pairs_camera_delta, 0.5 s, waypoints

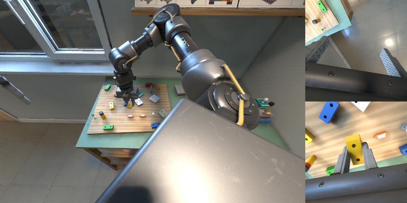R -134 13 691, -1 64 77, 100 7 -5, 25. L -404 32 299, 0 64 77, -62 61 -50, 110. Base. Head -52 50. Camera 662, 0 -64 -77

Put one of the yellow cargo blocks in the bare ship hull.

R: position x=+181 y=-65 z=+46 rotation rx=-0.2 ry=-2.7 rz=-3.6 grip=-6 | L: position x=+0 y=+0 z=+0 | base forward=+0 left=+0 turn_left=+0.0
